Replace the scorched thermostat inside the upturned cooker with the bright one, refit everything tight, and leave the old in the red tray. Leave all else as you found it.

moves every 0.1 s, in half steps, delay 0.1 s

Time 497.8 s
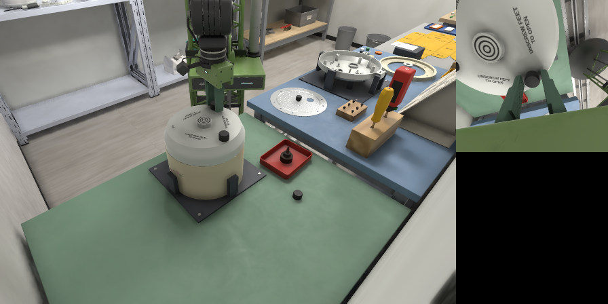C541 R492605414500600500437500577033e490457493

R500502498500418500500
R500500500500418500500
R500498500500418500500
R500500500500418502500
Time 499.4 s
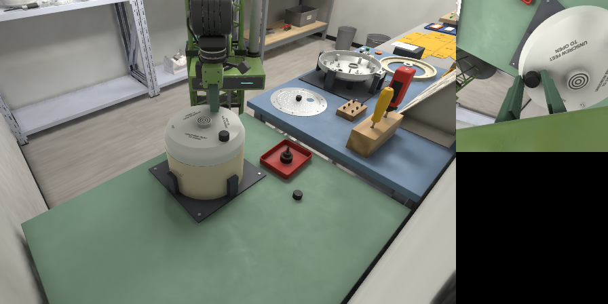C541 R492605414500600500505500400033e490457493

R500500500500418500500
R500500500500418500500
R500500500500418500500
R500500500500418500500
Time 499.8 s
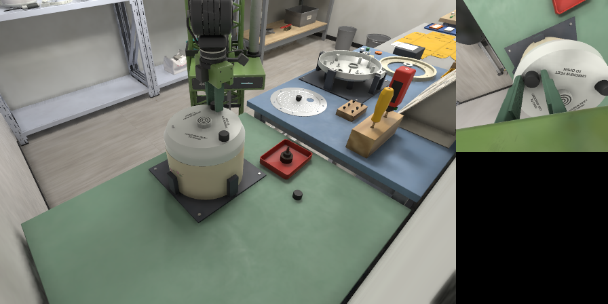C541 R492605414500600500562500422033e490457493

R500500500500418500500
R500500500500418500500
R500500500500438500500
R500500500500470500500
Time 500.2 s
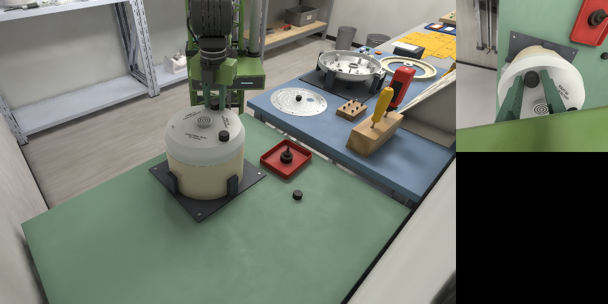C541 R492605414500600500596500471033e490457493

hold
hold
hold
R500500500498500500485
hold
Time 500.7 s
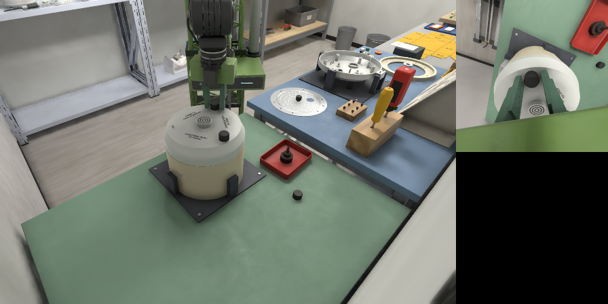C541 R492605414500600500598500478033e490457493

hold
hold
hold
hold
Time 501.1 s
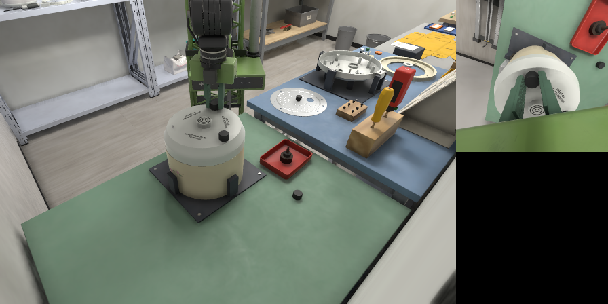C541 R492605414500600500598500479025e490457493

R500500500500520500490
R500500500500552500500
R500500500500574500500
R500500500500580500500
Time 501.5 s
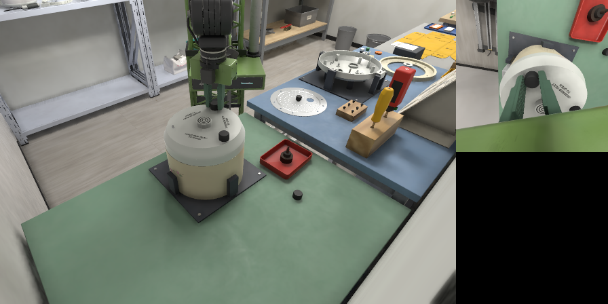C541 R492605414500600500589500454024e490457493

R500500500500580500500
R500500500500582500500
R500500500500582500500
R500500500500580500500
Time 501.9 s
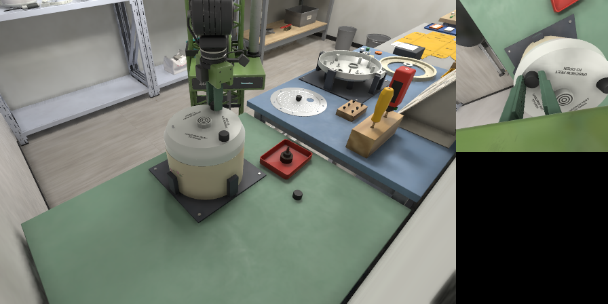C541 R492605414500600500546500411024e490457493

R500500500500580500500
R500500500500582500500
R500500500500582500500
R500500500500582500500
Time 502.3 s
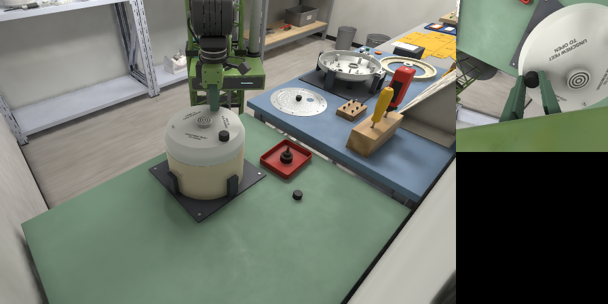C541 R492605414500600500486500401024e490457493

R500500500500582498500
R500500500500580498500
R500500500500580500500
R500500500500582500500
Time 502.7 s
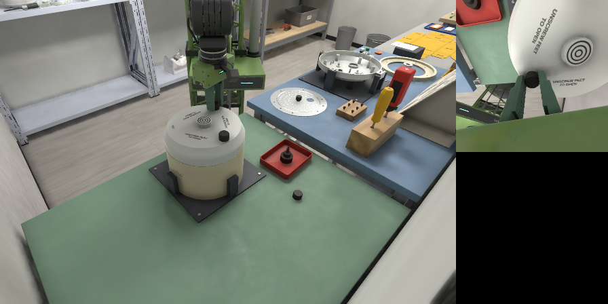C541 R492605414500600500432500427024e490457493

R500500500500582500500
R500500502500582500500
R500500502500580500500
R500500502500580500500
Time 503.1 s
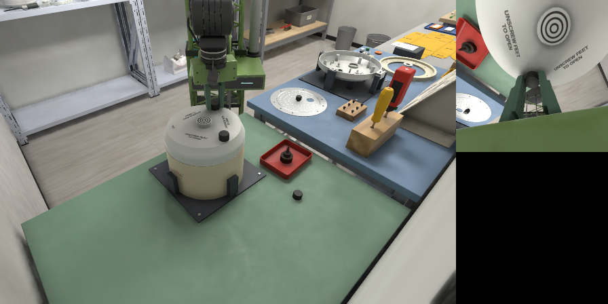C541 R492605414500600500402500481024e490457493

R500500502500582500500
R500500502500582500500
R500500502500582500500
R500500502500580500500
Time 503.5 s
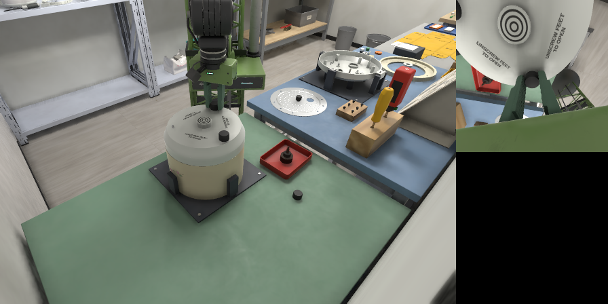C541 R492605414500600500409500541024e490457493

R500500502500580500500
R502500502500582500500
R502500500500582500500
R502500500500580500500
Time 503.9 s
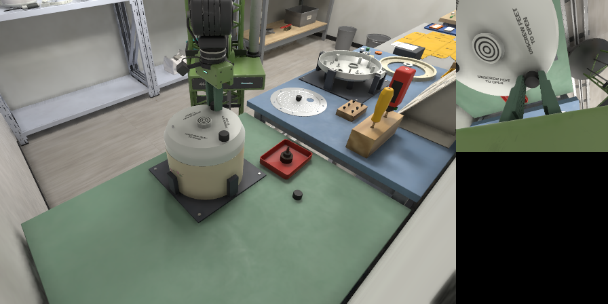C541 R492605414500600500450500586024e490457493

R502500500500580500500
R502500500500582500500
R502500500500582500500
R502500500502582498500
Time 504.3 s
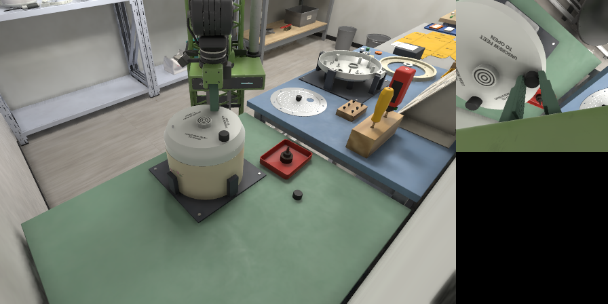C541 R492605414500600499509501600024e490457493

R502500500502582498500
R502500500500580500500
R502500500500580500500
R502500500500582498500
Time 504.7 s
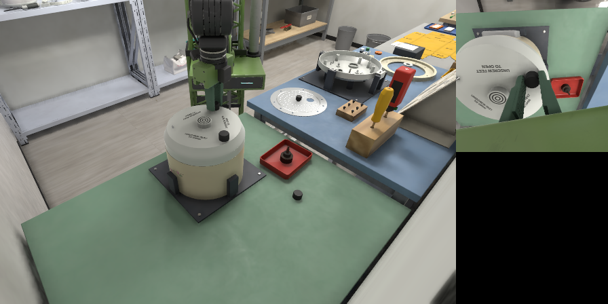C541 R492605414500600500565500576024e490457493

R502500500500582498500
R502500500500576500500
R502500500500546500500
R502500500500516498500
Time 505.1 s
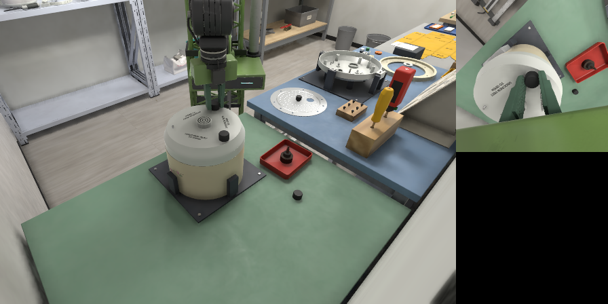C541 R492605414500600500596500529024e490457493

hold
hold
R502500500500488500510
R502500500500472500508
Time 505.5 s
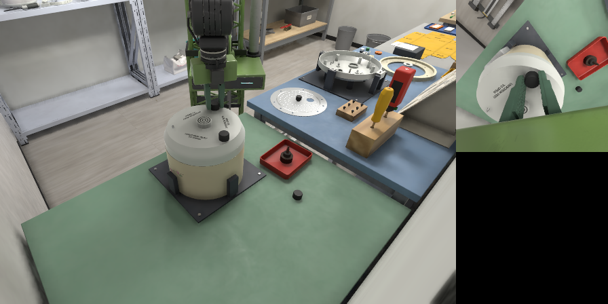C541 R492605414499600500596501527024e490457493

R500500500500448498500
R498500500500428498500
R500500500500420500500
R502500500500418500500
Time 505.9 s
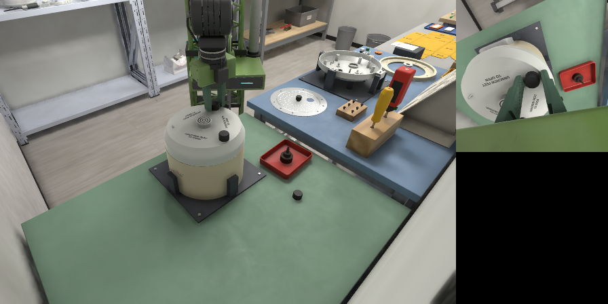C541 R492605414500600500576500565032e490457493

R500500500500418500500
R500500500500418500500
R500500500500418500500
R500500498500418500500
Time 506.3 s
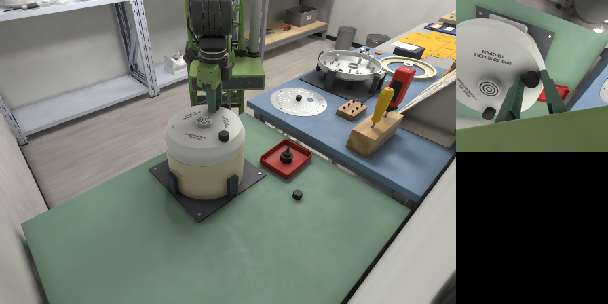C541 R492605414500600500524500597032e490457493

R500500500500418500500
R500500500500418500500
R500498500500418500500
R500500500500418500500
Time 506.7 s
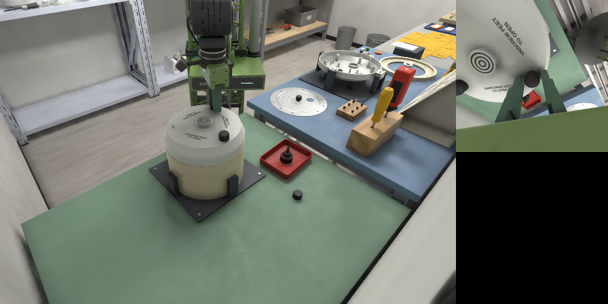C541 R492605414500600500462500593032e490457493

R500500500500418500500
R500500500500418500500
R500500500500418500500
R500500500500418500500
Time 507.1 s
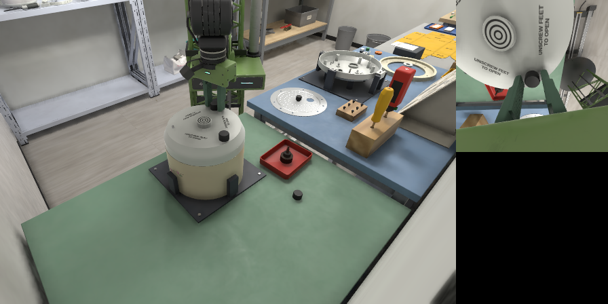C541 R492605414500600500415500553032e490457493

R500500500500418500500
R500500500500418502500
R500500500500418502500
R500500500500418500500
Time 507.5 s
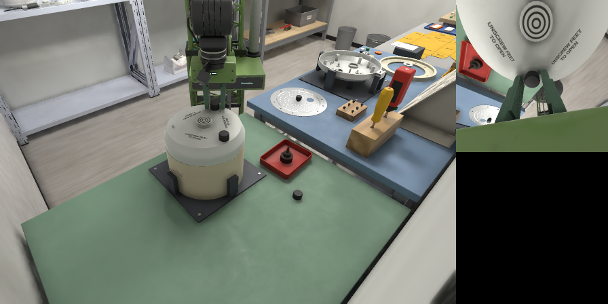C541 R492605414500600500400500493032e490457493

R498500500500418500500
R500500500500418500500
R500500500500418500500
R500500500500418500500
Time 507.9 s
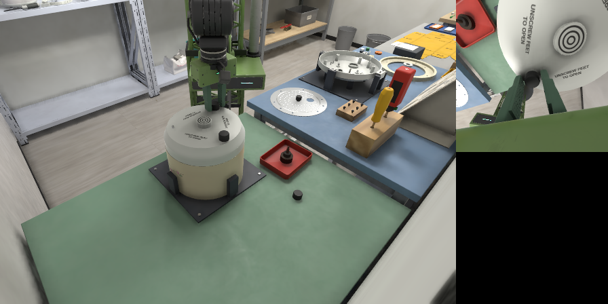C541 R492605414500600500423500436032e490457493

R500500500500418500500
R500500500500418500500
R500500500500418500500
R500500500500418500500
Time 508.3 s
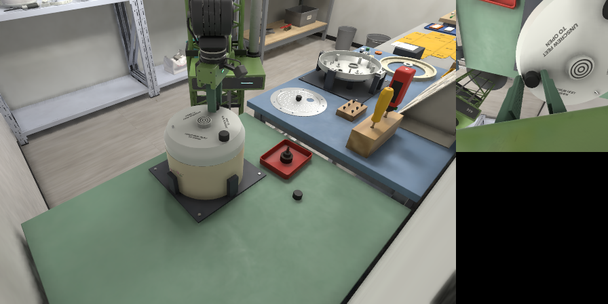C541 R492605414500600500475500403032e490457493

R500500500500418500500
R500500500500418500500
R500500500500418500500
R500500500500418500500
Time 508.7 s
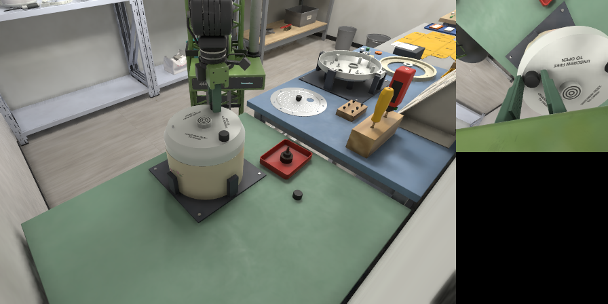C541 R492605414500600500536500407032e490457493

R500500500500418500500
R500500500500418500500
R500500500500418500500
R500500500500418500500
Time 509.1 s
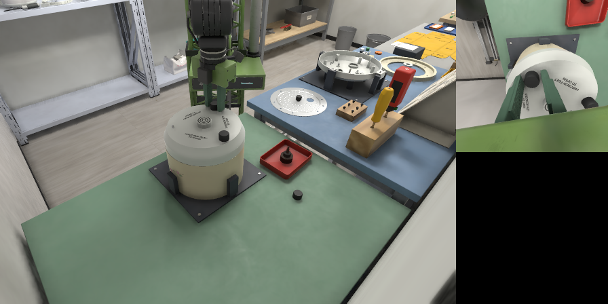C541 R492605414500600500584500446032e490457493

R500500500500440500500
R500500500500474500500
R500500500500494500500
hold
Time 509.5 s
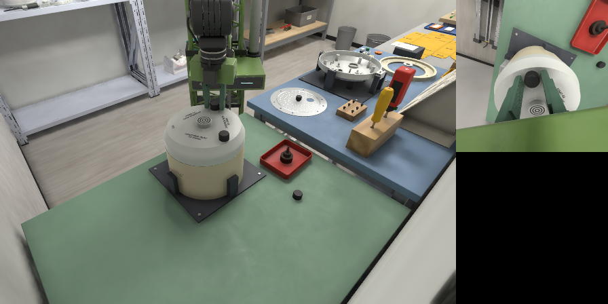C541 R492605414500600500598500478032e490457493

R500500500500500500485
hold
hold
hold
hold
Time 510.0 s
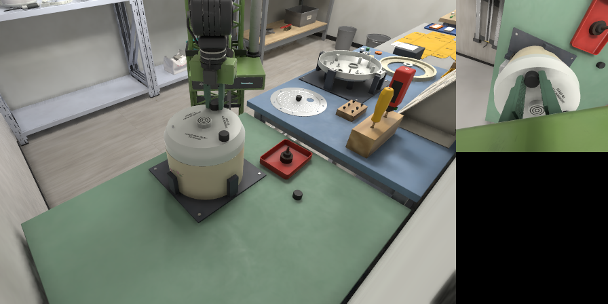C541 R492605414500600500598500479025e490457493

hold
R500500500500502500490
R500500500500522500500
R500500500500554500500
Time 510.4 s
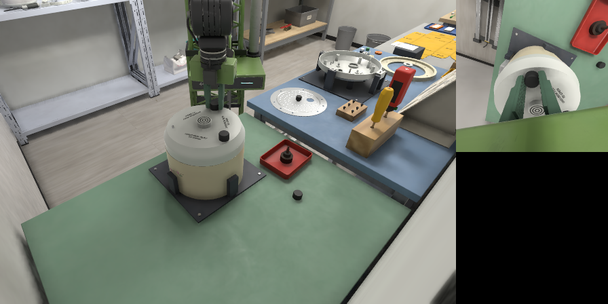C541 R492605414500600500598500478024e490457493

R500500500500574500500
R500500500500580500500
R500500500500582500500
R500500500500582500500
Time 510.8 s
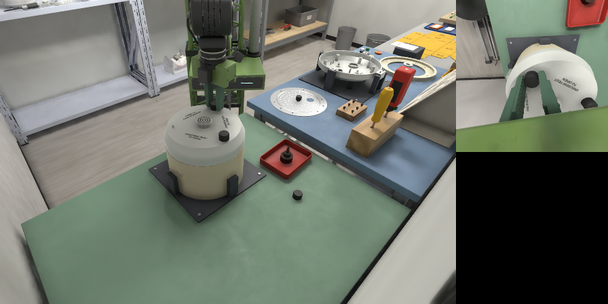C541 R492605414500600500575500434024e490457493

R500500500500582500500
R500500500500582500500
R500500500500580500500
R500500500500580500500
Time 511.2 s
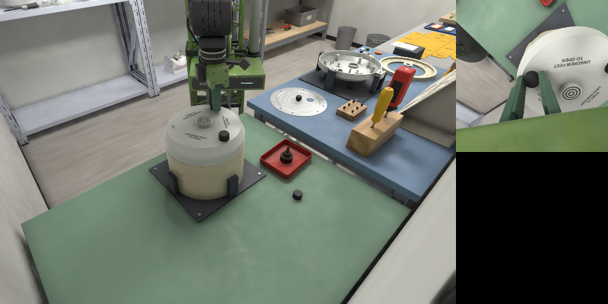C541 R492605414500600500523500403024e490457493

R500500500500582500500
R500500500500582500500
R500500500500580500500
R500500500500580500500
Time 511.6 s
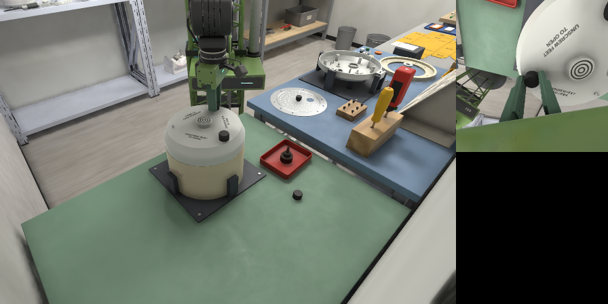C541 R492605414500600500462500407024e490457493

R500500500500582500500
R500500500500582500500
R500500500500582500500
R500500500500580500500
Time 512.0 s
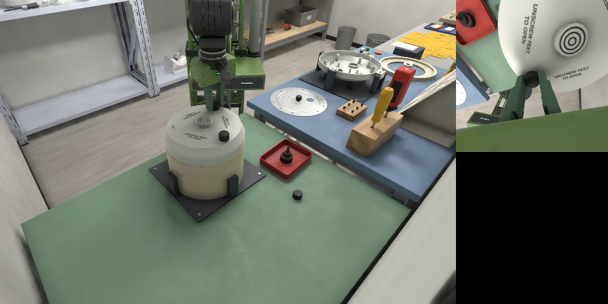C541 R492605414500600500416500446024e490457493

R500500500500580500500
R500500500500582500500
R500500500500582500500
R500500500500582500500
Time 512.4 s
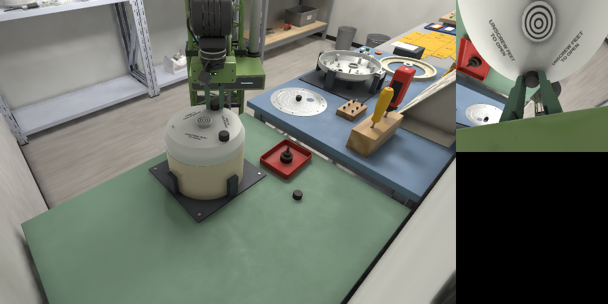C541 R492605414500600500400500505024e490457493

R500500500500582500500
R500500500500580500500
R500500500500580500500
R500500500500582500500
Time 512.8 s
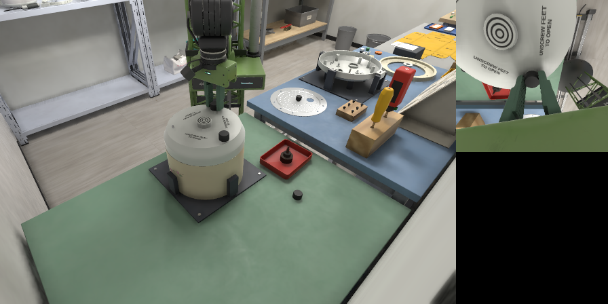C541 R492605414500600500422500562024e490457493

R500500500500582500500
R500500500500580500500
R500500500500580500500
R500500500500582500500
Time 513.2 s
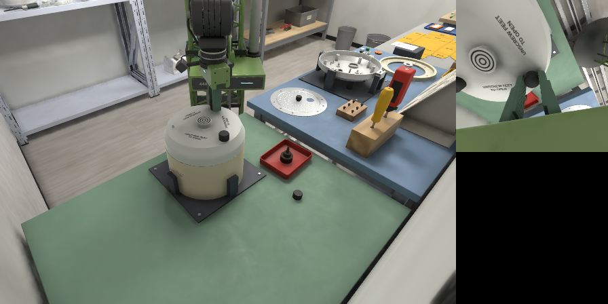C541 R492605414500600500472500596024e490457493

R500500500500582500500
R500500500500582500500
R500500500500580500500
R500500500500580500500
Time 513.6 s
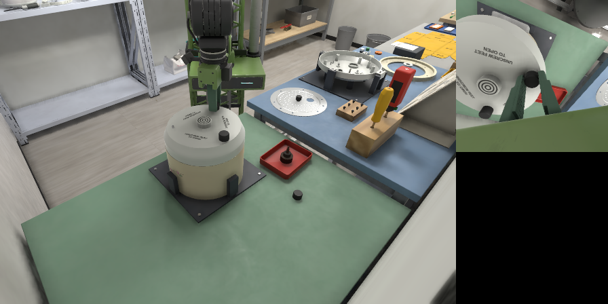C541 R492605414500600500533500594024e490457493

R500500500500582500500
R500500500500582500500
R500500500500582500500
R500500500500574500500
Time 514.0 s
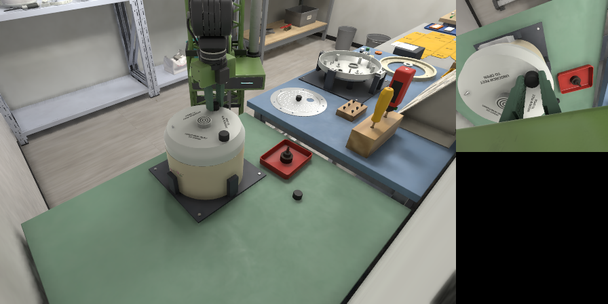C541 R492605414500600500582500558024e490457493

R500500500500544500500
hold
hold
R500500500500498500510
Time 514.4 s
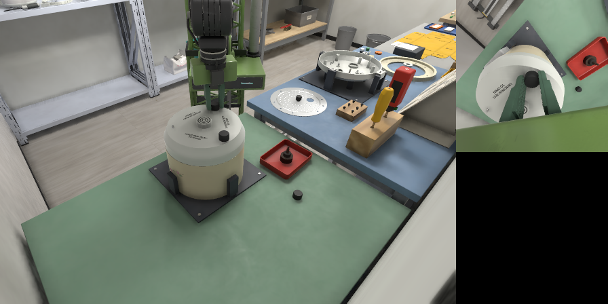C541 R492605414500600500596500526024e490457493

R500500500500488500508
R500500500500474500500
R500500500500450500500
R500500500500428500500
